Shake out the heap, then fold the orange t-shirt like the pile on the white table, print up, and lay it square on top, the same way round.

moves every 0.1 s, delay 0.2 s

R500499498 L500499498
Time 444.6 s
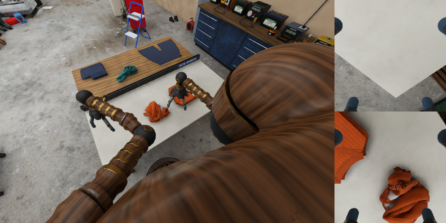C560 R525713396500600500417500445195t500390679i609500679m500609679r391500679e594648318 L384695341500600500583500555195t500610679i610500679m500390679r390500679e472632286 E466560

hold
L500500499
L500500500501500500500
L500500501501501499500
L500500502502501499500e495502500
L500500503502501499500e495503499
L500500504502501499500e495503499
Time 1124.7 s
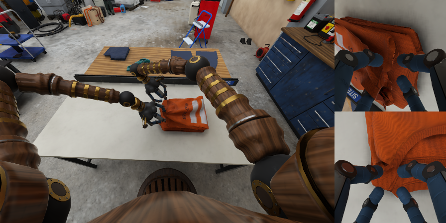C555 R491663397557581488436535432041t500470679i530500679m500530679r470500679e535570353 L489662348558581509444547432042t500530679i530500679m500468679r470500679e363552316 E495555

R501485499500501508500e515488503 L501485498500500507500m499502499e513477507
R501485499500501507500 L501486499500500507500e513478507
R501491499500500504500 L501491499m500503499
R501496499
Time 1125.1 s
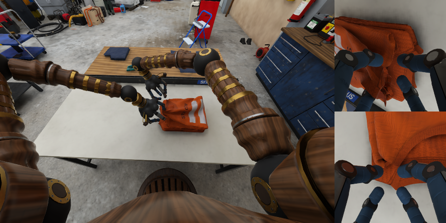C555 R490657397547587488432528432041t500470679i530500679m500530679r470500679e544564355 L488656348548587509439541432041t500530679i530500679m500469679r470500679e368542319 E495555

hold
Lm500502500
hold
Lm500501500
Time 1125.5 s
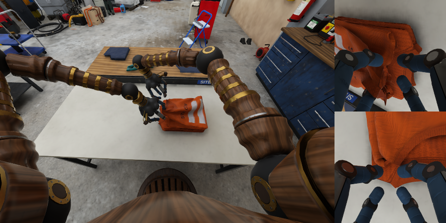C555 R490656397547588488432527432041t500470679i530500679m500530679r470500679e544563355 L488656348547588509439540432040t500530679i530500679m500471678r470500679e369541319 E495555

L502500498
R503499498 L503500498
hold
hold
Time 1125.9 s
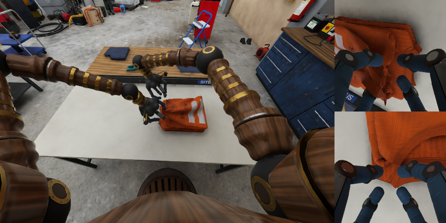C555 R491656397547588488432527432041t500470679i530500679m500530679r470500679e545563355 L489656348548588509439540432039t500530679i530500679m500471679r470500679e369541319 E495555

Lm500500501
Lm500499500
R503501498499500500500t500502499i497500499m500497499r503500499
R506503497498501499500t500506497i491500496m500491496r509500496
R508504497497502498500t500502500i497500499m500497499r503500499 L501499499500500501500
R508505497497502497500t500504498i493500497m500493497r507500497 Lm500501500
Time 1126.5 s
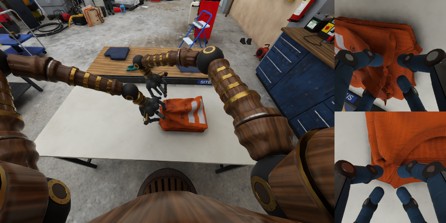C555 R491657396547587487432527432038t500471678i529500679m500529679r472500679e545564355 L489656348548588509439540432040t500530679i530500679m500470679r470500679e369541319 E495555

R507506496497502497500t500507497i489500495m500489495r511500495
R507506496497502497500t500498501i503500502m500504502r496500502
R506505496497501497500
R506505497498501497500t500495503i509500504m500509504
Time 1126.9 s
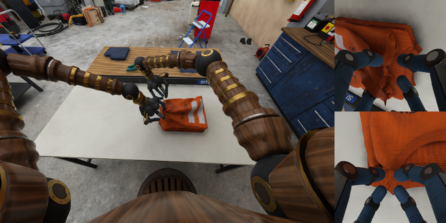C555 R494659395550585481431526433021t500478675i518500674m500518674r482500674e543567354 L489656348547588509439539432040t500530679i530500679m500470679r470500679e369541319 E495555

R507505497498501498500
R507506497
R507506497
R506506497 Lm500501499
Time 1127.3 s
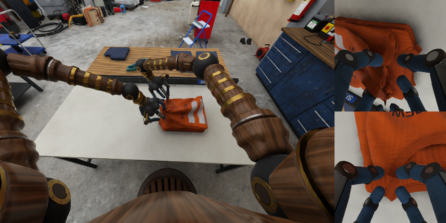C555 R497662394553582477430526433036t500472679i527500679m500528679r472500679e543570354 L489656348547588509439540432040t500530679i530500679m500470679r470500679e369541319 E495555

R506506497
R505506496
R505506496
R505506497 Lm501500500
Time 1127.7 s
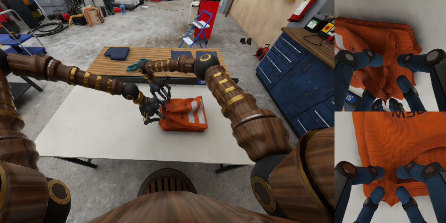C555 R499665393553582477430526433036t500472679i528500679m500528679r472500679e545572354 L489656348547588509439540432040t500530679i530500679m500471679r470500679e369541319 E495555

R505505498
hold
hold
Lm499500500
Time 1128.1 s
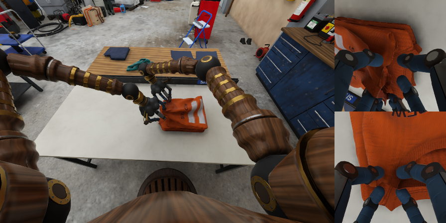C555 R500667392553582478431526433036t500472679i528500679m500528679r472500679e546573354 L489656348547588509439540432040t500530679i530500679m501470679r470500679e369541319 E495555

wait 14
Lm500500501
hold
hold
hold
Lm500501499
Rt500505500i495500500m500496500r505500500
hold
Rt500505500i495500500m500495500r505500500
Rt500505500i495500500m500495500r505500500
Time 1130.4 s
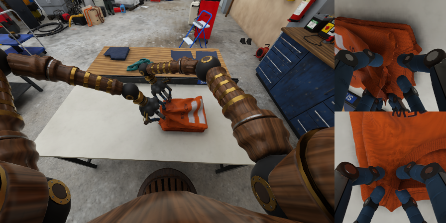C555 R500668392553582477430526433030t500476679i525500679m500525679r475500679e546573354 L489656348547588509439540432040t500530679i530500679m500470679r470500679e369541319 E495555

Rt500505500i495500500m500495500r505500500
Rt500505500i495500500m500495500r505500500
Rt500505500i494500500m500495500r505500500
Rt500505500i494500500m500495500r505500500 Lm499501499
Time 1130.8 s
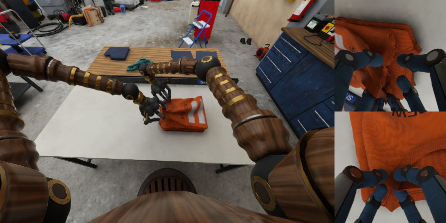C555 R500668392553582477430526433018t500482679i519500679m500520679r481500679e546573354 L489656348547588509439540432040t500530679i530500679m500470679r470500679e369541319 E495555

Rt500505500i494500500m500494500r506500500
Rt500506500i494500500m500494500r506500500
Rt500506499i493500499m500494499r507500499
Rt500507499i492501499m500493499r508499499
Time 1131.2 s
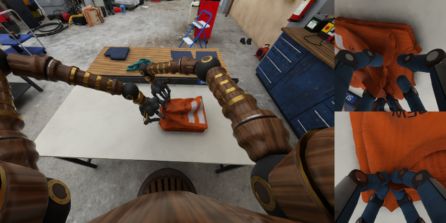C555 R500668392553582477430526433008t500487680i514499680m500514680r485501680e546573354 L489656348547588509439540432040t500530679i530500679m499471678r470500679e369541319 E495555

Rt500508498i490501500m501492499r504499498 Lm501500500
Rt500510499i489501499m501490500
Rm502488499
Rt500510494i484501492m502484492r515497493
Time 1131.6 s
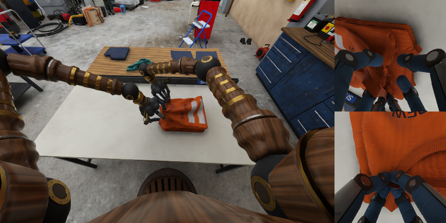C555 R500668392553582477430526433004t500490682i512499684m498514683r485503682e546573354 L489656348547588509439540432040t500530679i530500679m500470679r470500679e369541319 E495555

Rt500522485i464501480m502466479r532497482
Rt500533475i449501463m502451462r545497466
Rt500537472i444500456m503446456r549497459
Rt500536473i445500457r548497460
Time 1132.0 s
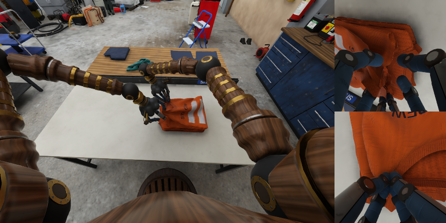C555 R500668392553582477431526433001t500492681i509500683m497512684r488503681e546573354 L489656348547588509439539432040t500530679i530500679m500470679r470500679e369541319 E495555

Lm500501500
hold
hold
Lm500501500
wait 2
R498496499500500499500e491499498 L501501498
R495493498500500498500e485498498 L500502497
R494492498500500498500 L500503497
R494493499500500498500 L500503498
R495494499500500498500 L500503498
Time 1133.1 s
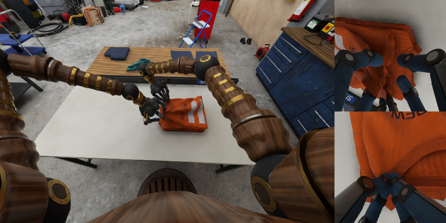C555 R499666392554581477431527433001t500492681i509500683m497512684r488503681e542572354 L488657348547588509439539432040t500530679i530500679m500470679r470500679e369542319 E495555

R495495499500500498500 L500504498
R495497498501500498500 L500504498
R495498499501500498500 L500504498
R495498499500500497500 L499504498
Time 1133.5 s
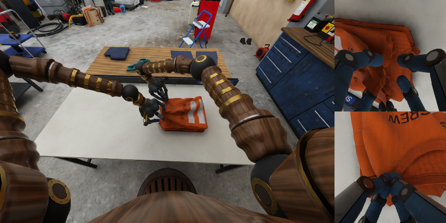C555 R496664392557579477432529433001t500492681i509500683m496512684r488503681e538572353 L488659347547588509439540432040t500530679i530500679m500470679r470500679e368543319 E495555

R494499498 L499504498
R494500498500500498500 L499505498
R495500498500500498500 L499505498
R495501498500500497500 L499505498
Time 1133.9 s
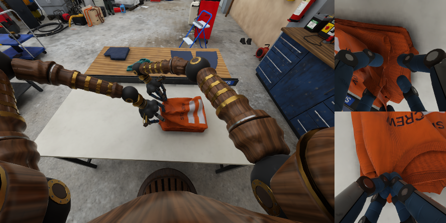C555 R494664392559577477433532433001t500492681i509500683m496512684r488503681e532573352 L487661347547588509439540432040t500530679i530500679m500470679r470500679e368545319 E495555

R495501499 L499505498m500500499
R495502498500500498500 L499506498e502503502
R496502499501500498500 L498506498
R495504498501500498500 L498506498
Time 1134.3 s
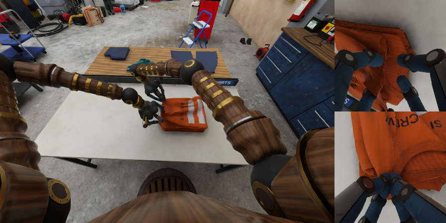C555 R491664392562575477434534433001t500492681i509500683m496512684r488503681e526576350 L486663347547588509439540432040t500530679i530500679m500471679r470500679e367547319 E495555

R495504498500500498500 L498506498
hold
hold
Lm500500501
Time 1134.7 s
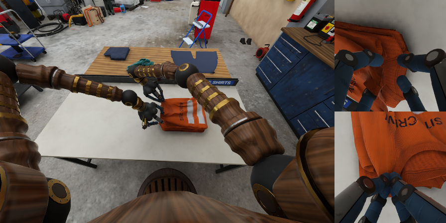C555 R488666392564573477435536433001t500492681i509500683m496512684r488503681e521578348 L485666346547588509439540432040t500530679i530500679m500470678r470500679e367549319 E495555

hold
hold
L501500499
hold
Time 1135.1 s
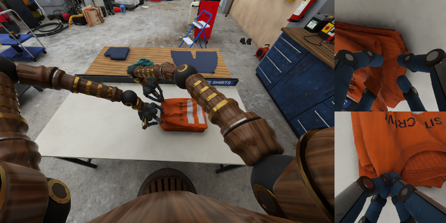C555 R488666392564573477435536433001t500492681i509500683m496512684r488503681e521578348 L485666347547588509439540432040t500530679i530500679m500470679r470500679e367549319 E495555

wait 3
R500500498 L500501498
R498502498500500501500 L499503498
R497503498500500502500 L498504497
R497502499 L498504497
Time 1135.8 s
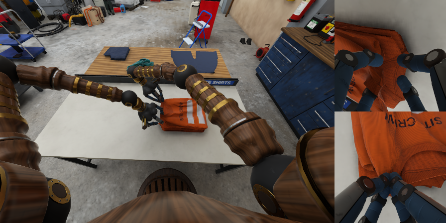C555 R488667392564573477435536433001t500492681i509500683m496512684r488503681e521579348 L485667346547588509439540432040t500530679i530500679m500470679r470500679e366550319 E495555

R498502499500500502500 L498504498
R498502498 L498504498
R499502498501500502500 L499504498
R498502498 L499503497
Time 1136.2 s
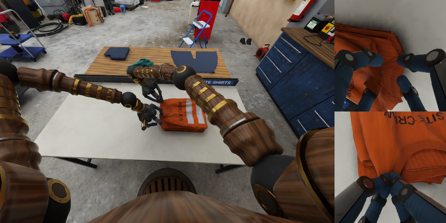C555 R486668392562575477434534433001t500492681i509500683m496512684r488503681e520579347 L483669346547588509439540432040t500530679i530500679m500470679r470500679e365551318 E495555

R498502498500500502500 L498503497
R497502498 L498504498
R498502498500500502500 L498504498
R498502498 L499503498
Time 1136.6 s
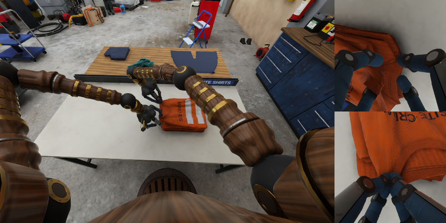C555 R485669392561576477433533433001t500492681i509500683m496512684r488503681e520580347 L482671345547588509439540432040t500530679i530500679m500470679r470500679e364553317 E495555

R500501498 L500502498
hold
hold
hold
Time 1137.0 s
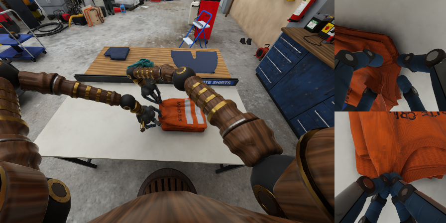C555 R484670392560577477433532433001t500492681i509500683m496512684r488503681e520580347 L482672345547588509439540432040t500530679i530500679m500470679r470500679e364554317 E495555

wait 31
R501500499 L501502498t500503500i503500500m500498499r497500500
R501501499 L500504497r498500500
R501502498 L499504497t500505500i505500500m500495500r495500500
L499504497t500502500i502500500m500497500r498500500
R502501499 L499504498t500505500i505500500m500495500r495500500
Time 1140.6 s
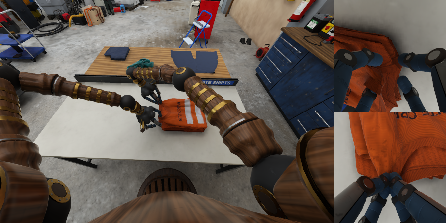C555 R484671392560577477433532433001t500492681i509500683m496512684r488503681e519581347 L481673345547588509439540432045t500533679i532500679m500468679r468500679e363555317 E495555

R502501499 L499503498t500502500i503500500m500498500r497500500
R501501498 L500503498t500506500i506500500m500494500r494500500
R501501498 L500503497t500502500i503500500m500498500r497500500e502499502
R501501499 L499503497t500506500i506500500m500494500r494500500
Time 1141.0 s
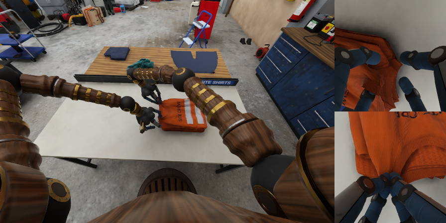C555 R484672392560577477433532433001t500492681i509500683m496512684r488503681e519582347 L480675344547588509439540432054t500537679i537500679m500463679r463500679e363557316 E495555

R502501499 L500503498t500502500i503500500m500498500r497500500
R502501498 L500503498t500506500i506500500m500494500r494500500
R501502498 L499503498t500502500i502500500m500497500r497500500
L499504497t500506500i506500500m500493500r493500500
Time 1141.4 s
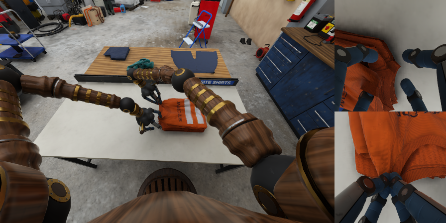C555 R484673392560577477433532433001t500492681i509500683m496512684r488503681e519582346 L480677344547588509439540432064t500542679i542500679m500458679r458500679e363557316 E495555

R501501498e492501496 L499504497t500502500i502500500m500498500r498500500
R502502498 L499503498t500506500i507500500m500494500r494500500
L499503498t500502500i503500500m500498500r498500500
R501501499 L499503498t500507500i507500500m500493500r493500500
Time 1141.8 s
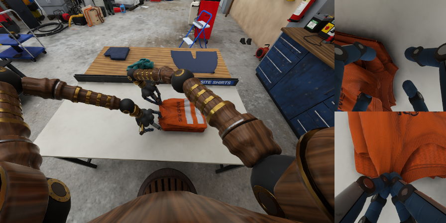C555 R484674392560577477433532433001t500492681i509500683m496512684r488503681e518582346 L479678343547588509439540432075t500547679i547500679m500453679r453500679e362559316 E495555

R501501499 L499503498t500502500i502500500m500498500r498500500
R501502498 L499503498t500506500i507500500m500493500r493500500
R501502498 L500503498t500502500i502500500m500498500r498500500
R501501498 L500503498t500506500i507500500m500493500r493500500
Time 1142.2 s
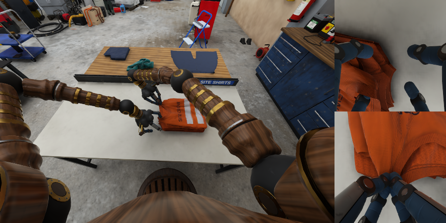C555 R484675392560577477433532433001t500492681i509500683m496512684r488503681e518583346 L478680343547588509439540432086t500553679i552500679m500448679r448500679e362560315 E495555

R502501498 L499504497t500502500i502500500m500498500r498500500
R502502498 L499504497t500506500i507500500m500493500r493500500
R502503498 L500503498t500505500
hold
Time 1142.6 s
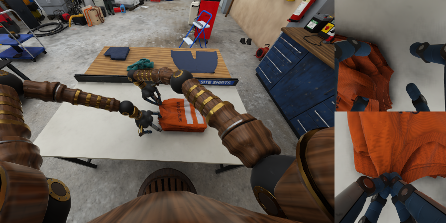C555 R484676392560577477433532433000t500492681i509500683m496512684r488503681e517583345 L477682342547588509439540432096t500558679i558500679m500442679r442500679e361562314 E495555

L501500499
hold
hold
hold
hold
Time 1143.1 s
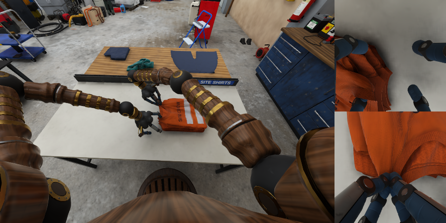C555 R483676392559577477433532433000t500492681i509500683m496512684r488503681e517584345 L477682342547588509439540432106t500563679i563500679m500437679r438500679e361562314 E495555

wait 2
L501499501
L502499504
L502499505
L502498504
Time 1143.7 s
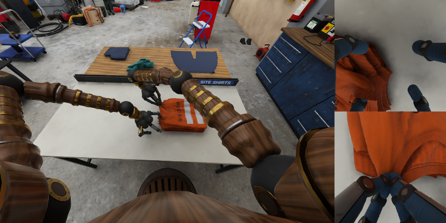C555 R484676392560577477433532433001t500492681i509500683m496512684r488503681e517584345 L477682343547588509439540432106t500563679i563500679m500437679r438500679e361562315 E495555

L502497504
L502497503
L502497503
L501497504
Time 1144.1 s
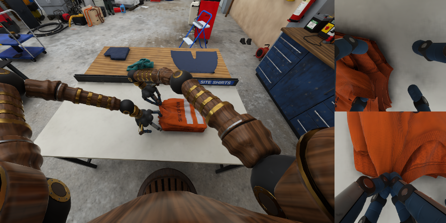C555 R483676392560577477433532433001t500492681i509500683m496512684r488503681e517584345 L478682345547588509439539432106t500563679i563500679m500437679r438500679e362560316 E495555

L501496504
L501494504e504488504
L501492504
Rt500535474i446500458m504447457r547497461 L501491504
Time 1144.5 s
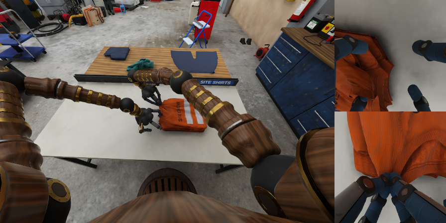C555 R484676392560577477433532433001t500492681i509500683m496512684r488503681e517584345 L478680347547588509439540432106t500563679i563500679m500437679r438500679e363559316 E495555

Rt500524482i460500472m504463474r535497473 L500490503
Rt500501494i489500490m504489487r509497490 L500489501
Rt500486499i514500497m503511495r488497498 L500489500
R502499498t500483500i517501495m503516497r486497499 L499489499
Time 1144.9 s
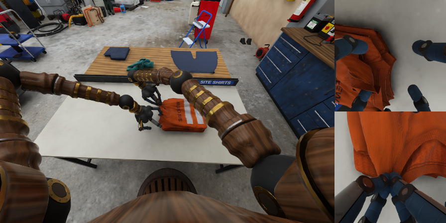C555 R483676392560577477433532433001t500491681i510500684m497512684r487503681e517584345 L477676349547588509439540432106t500563679i563500679m500437679r438500679e364554317 E495555

Rt500483500i519501496m503517498r485499501 L498489498
Rt500493499i512501498m501510500r493500501 L498489497e500489498
R501498499t500500499i503500500m500502500r499500500 L498488497e500487498
Ri500500501 L498488497e499488497
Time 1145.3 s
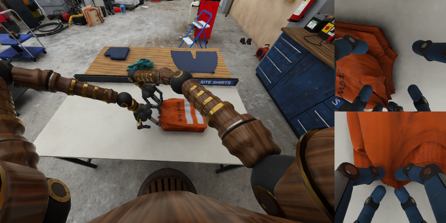C555 R484676392560577477433532433036t500472679i528500677m500528678r473500679e517584345 L476671349547588509439540432106t500563679i563500679m500437679r438500679e363548316 E495555

R502498498t500509496i489500496m500489495r512500494 L500492497e500493499
R502498498t500515493i480500490m500479489r521500489
R502497499t500498502i502500502m500501502r498500502 L501500499
R501498498t500495502i505500503m500505503r495500503
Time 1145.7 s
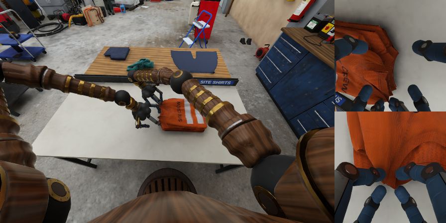C555 R484676392560577477433532433016t500482675i518500674m500517674r484500673e517584345 L475668349547588509439540432106t500563679i563500679m500437679r438500679e363544315 E495555

R499497498500500502500t500491504i510500506m500511506r488500506
R497495499500500503500
R495494500500500503500
R493494500500500503500r498500501
